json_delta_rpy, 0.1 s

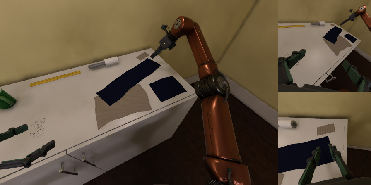R 911 -452 943, 50 21 -84, 39 -92 0, 36. L 586 227 985, 53 -67 -53, -76 -65 6, 138. Camera 305 -33 1395, 57 -28 -77, -43 -90 0

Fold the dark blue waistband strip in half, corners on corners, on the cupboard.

{"right": {"position": {"x": 1.9, "y": 1.0, "z": -3.8}}}
